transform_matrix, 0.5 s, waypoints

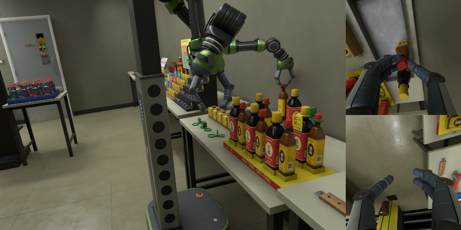R -40 -641 359, -3 -21 -98, 99 -17 1, 42, tips 0 -30 145, 12 29 147, -12 29 146. L 643 -84 246, -1 1 -100, 95 -32 -2, 9, tips 0 14 144, 12 -12 146, -12 -14 146. Base. Camera -302 -1251 536, 22 93 -29, 96 -26 -10
right matrix: 0.164 0.986 -0.025 -0.040 0.964 -0.166 -0.210 -0.641 -0.211 0.010 -0.977 0.359; gripper: 0.042; thumb: 0.000 -0.030 0.145; index: 0.012 0.029 0.147; middle: -0.012 0.029 0.146
left matrix: 0.319 0.948 -0.013 0.643 0.948 -0.319 0.007 -0.084 0.003 -0.015 -1.000 0.246; gripper: 0.009; thumb: 0.000 0.014 0.144; index: 0.012 -0.012 0.146; middle: -0.012 -0.014 0.146
base: 0.000 0.000 0.000

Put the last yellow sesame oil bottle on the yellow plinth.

right matrix: 0.164 0.986 -0.026 -0.040 0.964 -0.166 -0.210 -0.641 -0.212 0.009 -0.977 0.359; thumb: 0.000 -0.029 0.145
left matrix: -0.244 0.970 0.006 0.643 0.970 0.244 -0.002 -0.085 -0.003 0.005 -1.000 0.301; gripper: 0.000; thumb: 0.000 -0.017 0.125; index: 0.012 0.014 0.132; middle: -0.012 0.014 0.132
